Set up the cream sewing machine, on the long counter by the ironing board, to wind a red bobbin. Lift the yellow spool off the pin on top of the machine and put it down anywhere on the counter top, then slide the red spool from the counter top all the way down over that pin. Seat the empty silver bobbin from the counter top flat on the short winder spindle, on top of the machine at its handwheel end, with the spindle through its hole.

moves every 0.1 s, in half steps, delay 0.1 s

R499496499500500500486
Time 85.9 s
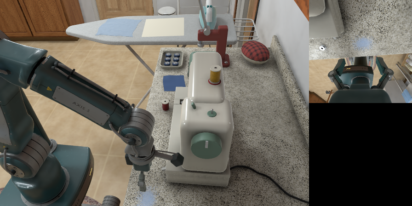C542 R481657349500600500484500401070

R501484504500498497500
R506464511500494497500
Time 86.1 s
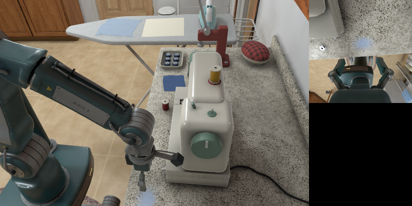C542 R482656349500600500484499401068

R513436521500490494500
R520412531501486490500
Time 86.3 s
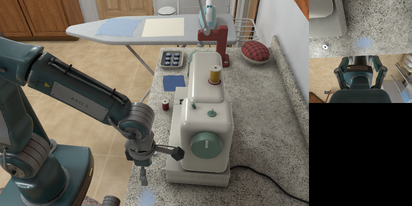C542 R483652351501600499486500401056

R523400537501484490500
R523396537500482489500
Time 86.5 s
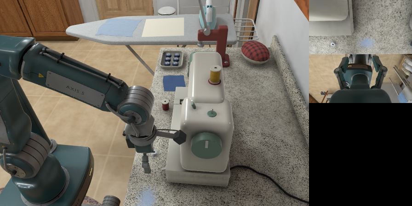C542 R485641355506600500492500400056

R524394538500482489500
R527396541501482490500
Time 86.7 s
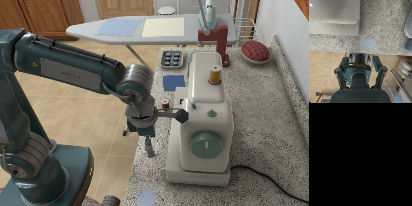C542 R488630359510600500499500400056

R535402544500482489500
R542408548501482487500
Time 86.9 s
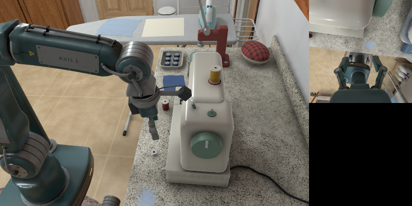C542 R490622363512599501504500400056

R554420554501484490500
R565432559501488493500
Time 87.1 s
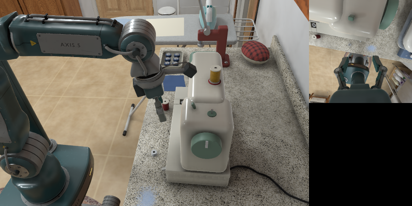C542 R496609370518598502512500401056

R575448564501492496500
R581462567
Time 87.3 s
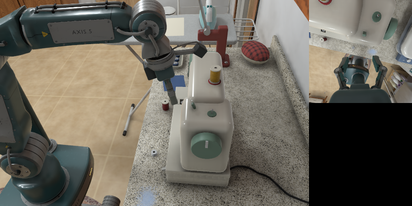C542 R502604375520598503516500401056

R586478567
R588490565
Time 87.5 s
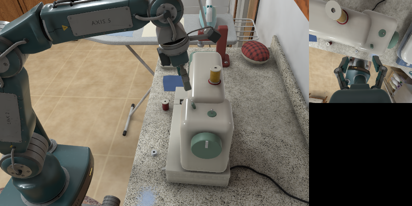C542 R513599384520598503517500402056

R573496554
R554500540
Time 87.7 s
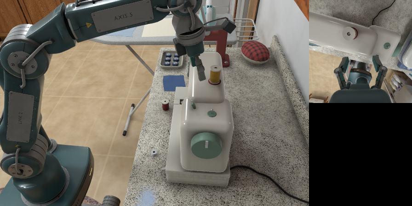C542 R522598391520598503517500401056

R533500521
R513498507
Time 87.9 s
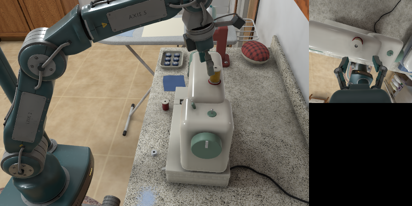C542 R527598395520598503517500401056

hold
hold
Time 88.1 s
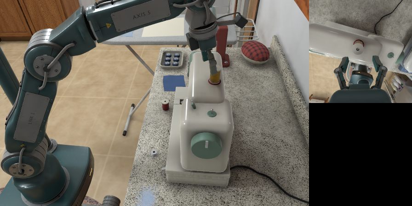C542 R528598396520598504517500401056

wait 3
R496494496
hold
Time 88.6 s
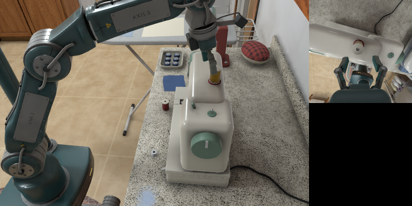C542 R528598396520598504517500401056

hold
hold
